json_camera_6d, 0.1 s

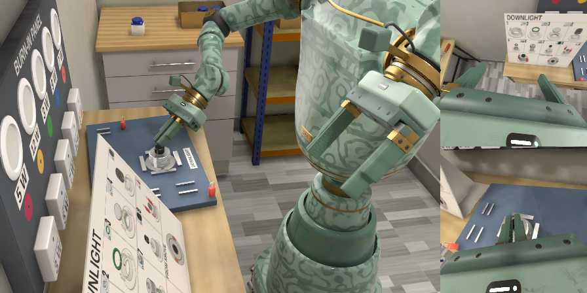R -154 -17 1111, -64 76 -15, -68 -45 59, 6. L 140 23 531, -64 75 20, -13 -35 93, 110. Base. Camera 722, 3 -82 -58
{"right": {"position": [-0.154, -0.017, 1.111], "rotation": [-0.374, -0.476, -0.796, -0.676, -0.448, 0.585], "gripper": 0.006}, "left": {"position": [0.140, 0.023, 0.531], "rotation": [-0.760, -0.564, -0.324, -0.132, -0.355, 0.926], "gripper": 0.110}, "base": [0.000, 0.000, 0.000]}

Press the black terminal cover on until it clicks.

{"right": {"position": [-0.154, -0.008, 1.118], "rotation": [-0.374, -0.476, -0.796, -0.675, -0.449, 0.585], "gripper": 0.008}, "left": {"position": [0.140, 0.023, 0.531], "rotation": [-0.759, -0.564, -0.324, -0.132, -0.354, 0.926], "gripper": 0.110}, "base": [0.000, 0.000, 0.000]}
